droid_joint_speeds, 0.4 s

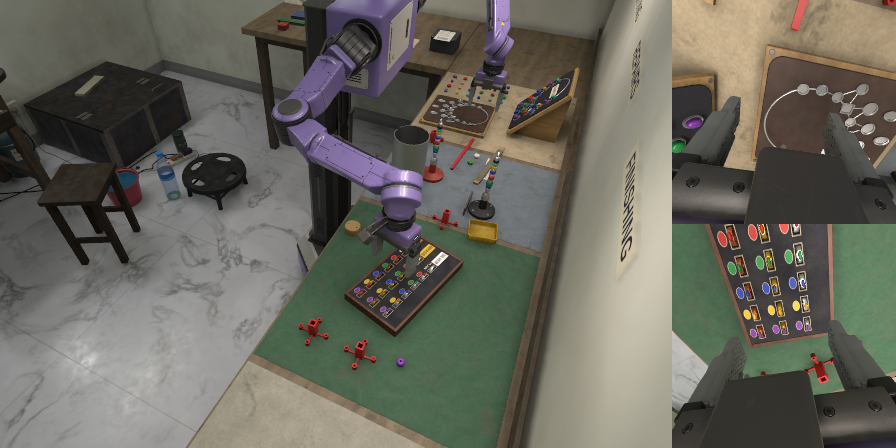R joints 143 104 40 82 -65 -110 -54, 371 -656 151, 0 0 -100, 95 -30 0, 85. L joints 128 39 30 124 -65 -56 -9, 400 201 111, 0 0 -100, -100 0 0, 85. Torso joints 802. Base. Camera 546 -1312 930, -31 64 -70, 90 43 -1

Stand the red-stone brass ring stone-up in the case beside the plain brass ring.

done
